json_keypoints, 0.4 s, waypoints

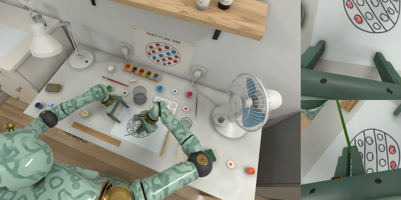R 442 -215 806, -35 42 -84, 76 65 1, 5. L 535 -87 766, -11 -54 -84, -98 20 0, 96. Base. Camera 192 -323 1700, 45 9 -89, 22 -98 1
{"right": {"points": [484.9, -264.6, 906.8, 433.1, -222.7, 806.2, 451.8, -206.6, 806.4]}, "left": {"points": [548.9, -23.1, 866.7, 478.7, -75.5, 766.2, 592.2, -99.1, 766.2]}, "base": [0.0, 0.0, 0.000]}

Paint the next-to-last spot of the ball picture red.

{"right": {"points": [489.1, -264.9, 906.5, 438.9, -221.7, 805.9, 454.3, -208.3, 806.1]}, "left": {"points": [549.3, -23.2, 861.7, 479.1, -74.8, 760.9, 592.7, -98.3, 760.5]}, "base": [-0.1, -0.1, 0.000]}
